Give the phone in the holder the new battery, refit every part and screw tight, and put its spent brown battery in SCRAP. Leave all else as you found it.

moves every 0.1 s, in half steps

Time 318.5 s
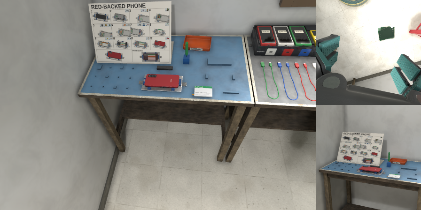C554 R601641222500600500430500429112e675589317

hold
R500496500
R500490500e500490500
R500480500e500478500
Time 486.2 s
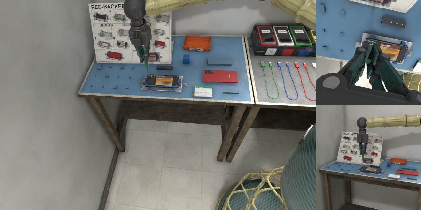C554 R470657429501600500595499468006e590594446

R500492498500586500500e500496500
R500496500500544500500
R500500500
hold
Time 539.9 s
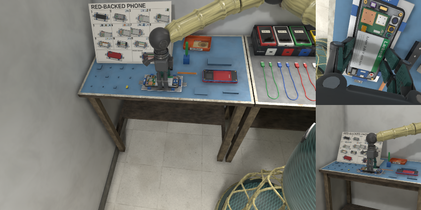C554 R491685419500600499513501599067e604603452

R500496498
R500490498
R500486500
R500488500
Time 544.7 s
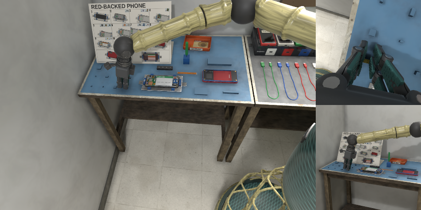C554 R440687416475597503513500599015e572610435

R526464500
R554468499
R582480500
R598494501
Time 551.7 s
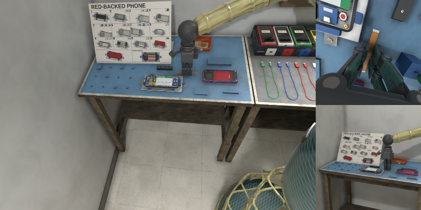C554 R520690435500600500513500599012e634603460

hold
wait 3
R500490498
R496474498
R483458490
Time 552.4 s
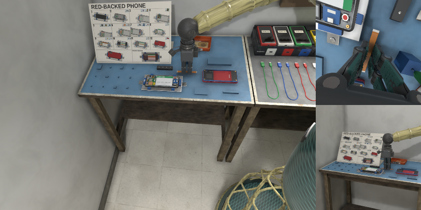C554 R519686434500600500513500599012e634602460

R468454481
R439468466e439494490
R418490454
R406502449
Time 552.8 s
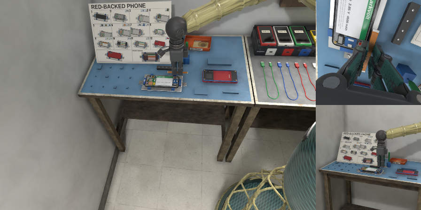C554 R505681427501600499513500599012e622600458

R412502452
R429500459
R450500471
R473500485
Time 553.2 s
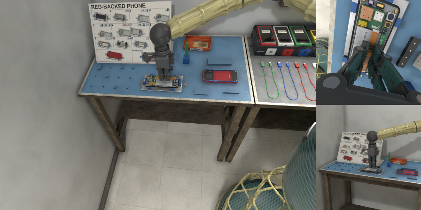C554 R492681420501600500513500599012e606600453

hold
hold
hold
hold
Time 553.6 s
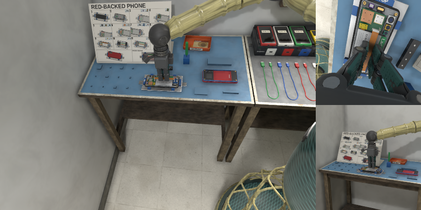C554 R491681419501600500513500599012e604600452

R498508498
R500516498e500514500
R500516500e500514500
R500510500e500508500
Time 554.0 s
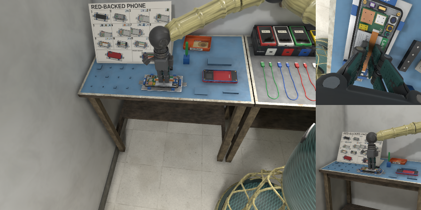C554 R491684419501600500513500599012e604602452

Re500500500
hold
hold
R500504500500500500507
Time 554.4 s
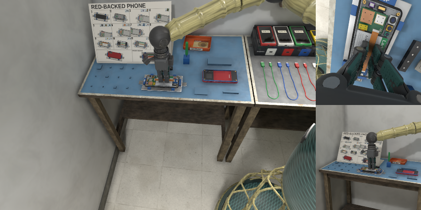C554 R491684419500600500513500599012e604602452

hold
hold
hold
R500502496
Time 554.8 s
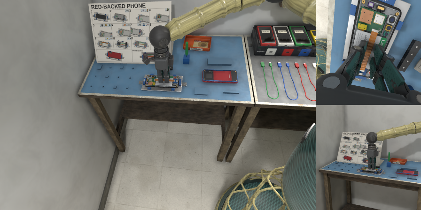C554 R491684420500600500513500599018e605602452

R500498496
R500494498
hold
R500496500500500498481
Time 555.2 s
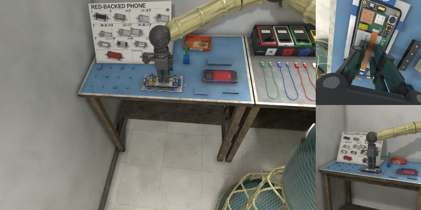C554 R491683419500600500513500599019e605601452

hold
R498498500500500500500
hold
R500502500
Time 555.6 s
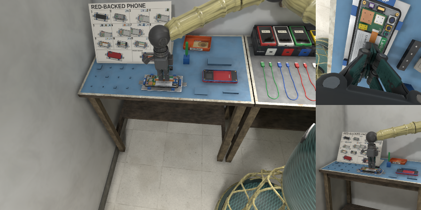C554 R491683419501600500513500599000e604601452

R500508498
R500518498
R500528500
R500532500
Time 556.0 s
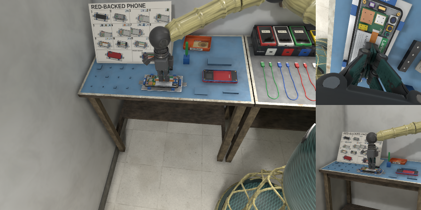C554 R491684419500600500513500599000e604602452

hold
hold
R500514500500500498508
R502496500500500498510
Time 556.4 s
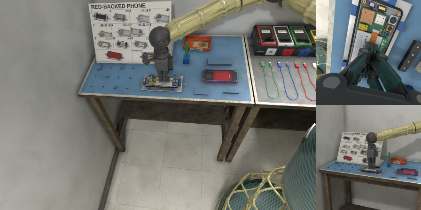C554 R491684419501600500513500599002e604602452

R508480501e512494505
R522472500498500500508
R554476503
R584490508500500500513
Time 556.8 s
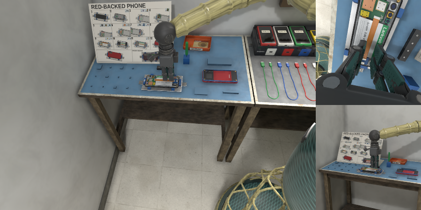C554 R499680420501600500513500599024e610600454

R599498511
R606500510500500500516
R606498508e604500522
R606498508500500498517e603502515
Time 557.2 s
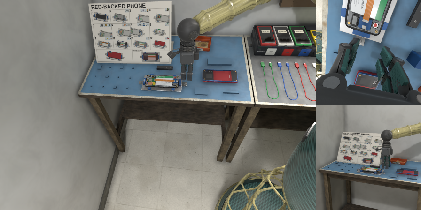C554 R521679422500600500513500599051e631598459

R608500510e603500511
R608502510498500498516
R604496509
R600500507500500498510
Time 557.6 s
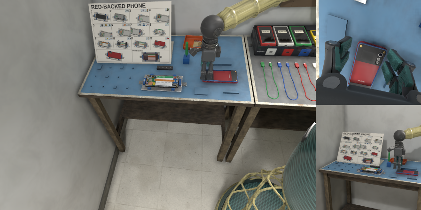C554 R544679423500600500513500599079e653598461

R586500506
R564500504
R534500503
R510500501
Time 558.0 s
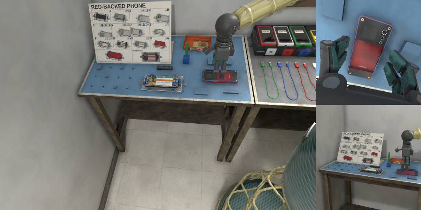C554 R555679424500600500513500599084e668597459

hold
hold
R510514499500500500497
R518528498
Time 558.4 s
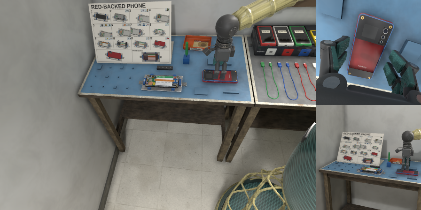C554 R557681424501600500513500599081e669598459

R518534498e516522499
R512532497
R504522498
R500510498500500500488
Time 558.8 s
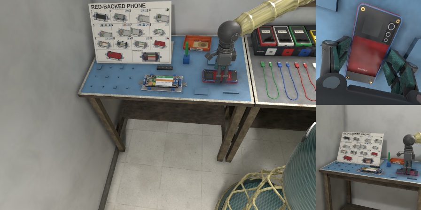C554 R559687424501600500513500599078e671601459

hold
hold
hold
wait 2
R498484500
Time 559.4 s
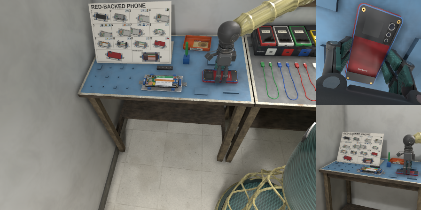C554 R559687424501600500513500599073e671601459

R492470499
R462472495
R428486491
R404496493
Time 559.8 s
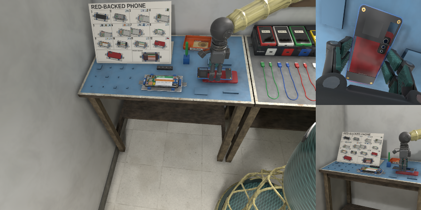C554 R548682423501600500513500599073e663599460

R396500492e399502505
R398500491e396508498
R398500491e400508495
R396500491
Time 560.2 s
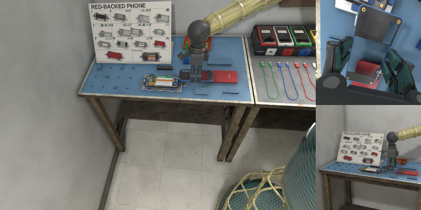C554 R526682422501600500513500599073e640600460

R396500491
R398500491
R398500491
R400502493e412510478
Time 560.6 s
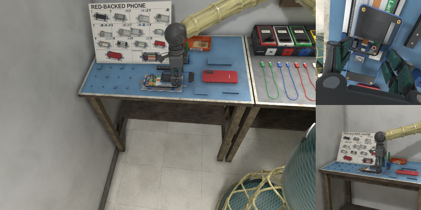C554 R504682420502600500513500599073e619600457

R404502493e416510474
R418500495e426506475
R438498494e447504483
R466500497
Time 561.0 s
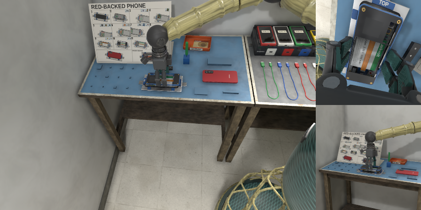C554 R488683419501600500513500599073e603601452

hold
hold
hold
hold
hold
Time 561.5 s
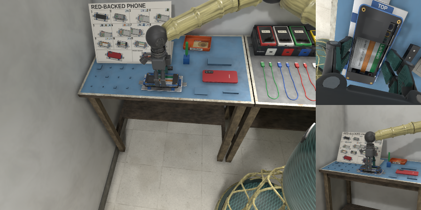C554 R488683419501600500513500599073e602602451

R500508498
R500516498
R498516498
R498510500
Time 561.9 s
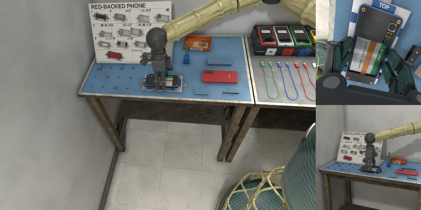C554 R488685419501600500513500599073e601603451

hold
hold
R500502500500500500510
R500502500500500500507
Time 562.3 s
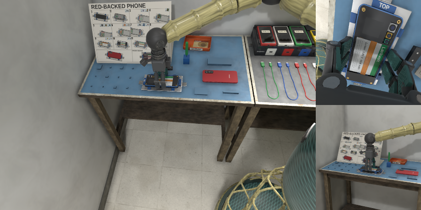C554 R488686419501600499513501599074e601603451

hold
R500500498
R500498498
R500490500
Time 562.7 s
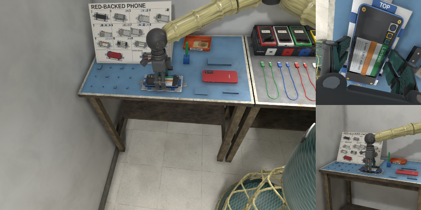C554 R488686419501600499513500599081e601603451

R500482500
R500482500
R500490498500500500479
R500496500
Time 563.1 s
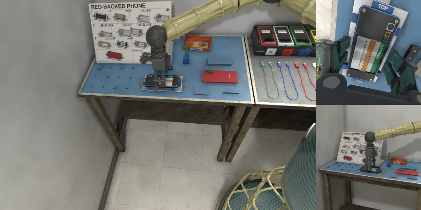C554 R488683419501600499513500599076e602601451

hold
hold
hold
R500504498
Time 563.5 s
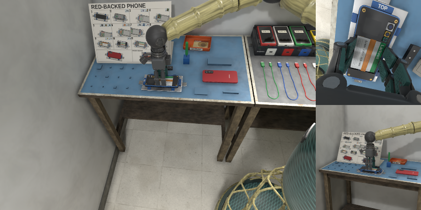C554 R488683419501600499513500599060e602601451

R500512498
R500526500
R500536500
R500538500
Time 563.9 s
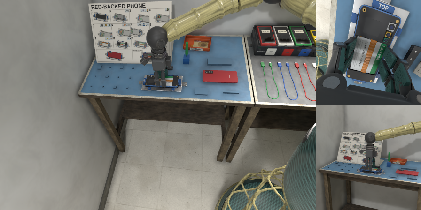C554 R488684419500600500513500599061e602602451

R500536500500500498500
hold
hold
R500514502500500498503
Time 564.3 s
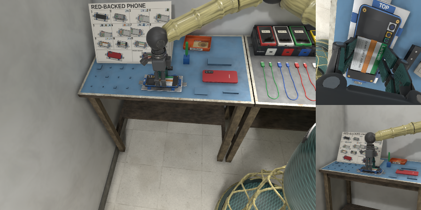C554 R488684419500600500513500599061e601602451

R500494502
R500476502e506494503
R504458502500498502494
R517444516500494502500
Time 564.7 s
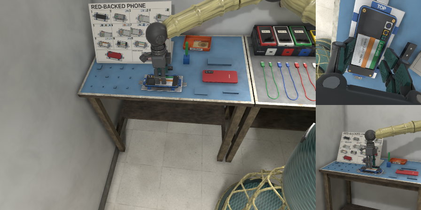C554 R489678420500600500512500599058e602600452

R531436535500488500487
R545436552500484500500
R553440559500480500492
R556442563500478498500e567476518
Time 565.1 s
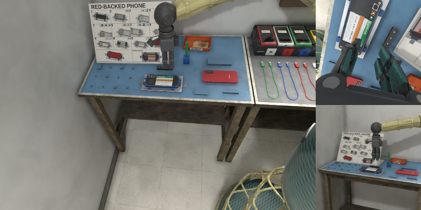C554 R497667429500600500501500600041e614593455

R556442563498478498495e565480516
R558448566498478498500e567482514
R560456570500480500500e567484512
R560470570500480500500e567492510
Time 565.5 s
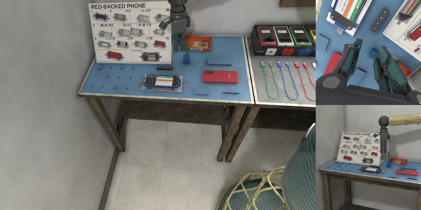C554 R511654445500600500483500599036e629589458

R556482565500482500500e561500510
R544494550500488498500
R529498533500492498497
R515504513
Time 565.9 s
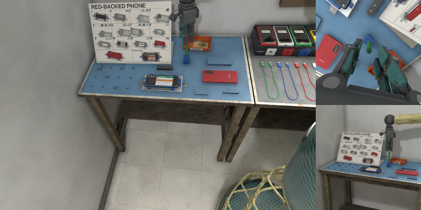C554 R520653455501600499474501597033e640589460

R504500504
R500500500502500500500
hold
hold
hold
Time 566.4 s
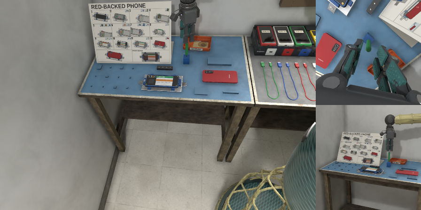C554 R520653455501600500474500597033e641589460

hold
R498498498
hold
hold
R498500498
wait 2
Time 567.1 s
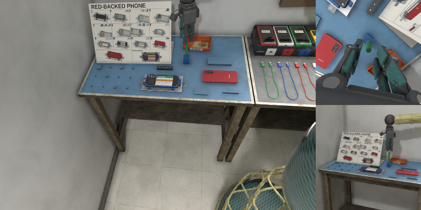C554 R520653455501600500474500597033e640589460

hold
Re502516500
Re502532502
Re504540502
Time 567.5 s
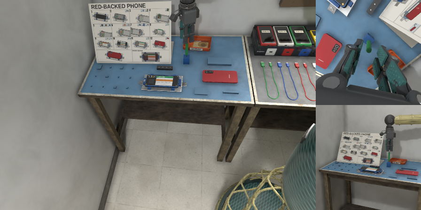C554 R520653455501600500474500597033e640593460

Re502532502
R502502498
hold
hold
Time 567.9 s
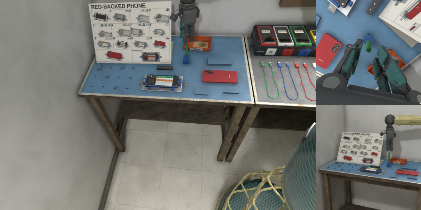C554 R520653455501600500474500597033e641597460

hold
hold
R498510498
R498524500500500500495
R500538500
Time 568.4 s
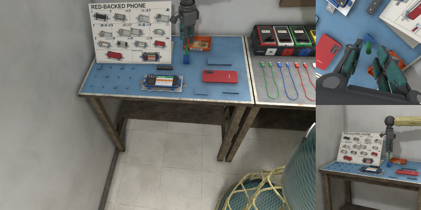C554 R520657455501600500474500597030e640597460

R500544500
R500540500
R500528500
R500514500
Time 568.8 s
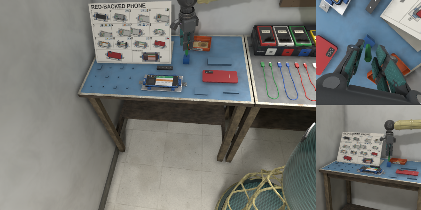C554 R520664455501600500474500597028e640600460

R500506498500500500472
hold
hold
hold
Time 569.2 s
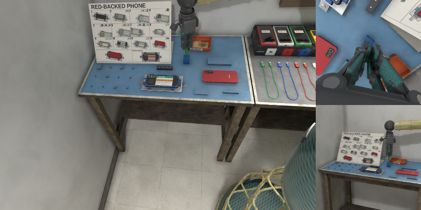C554 R520665455501600500474500597007e640601460

hold
hold
R500484500
R500466500e502492500
R500450498e500490500
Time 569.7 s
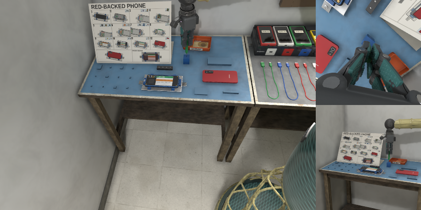C554 R520660455501600500474500597006e641600460

R500446498e500484500
R498454498
R496470498
R485492491
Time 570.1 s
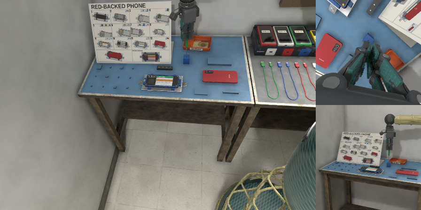C554 R520652455501600500474500597006e640597460

R467506483500504500500
R446516471500506500500
R433520464500506500500
R429522461500508500500
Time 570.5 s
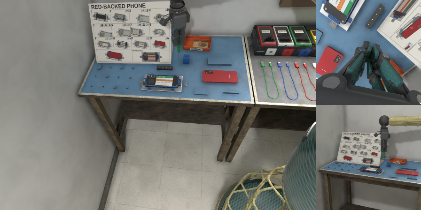C554 R508656449501600499478501598006e630597459

R433520464502508500500
R452518474502506502500e453516490
R473516484e474518496
R491512493
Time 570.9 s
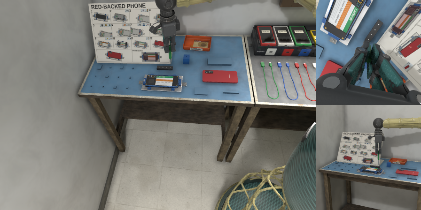C554 R499659444501600500482500598006e619600457

hold
R500502498
hold
hold
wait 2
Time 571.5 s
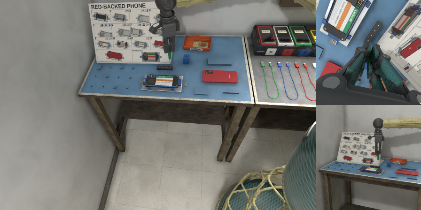C554 R499660444500600500482500598006e619600457

R502500500
hold
hold
hold
R498508498
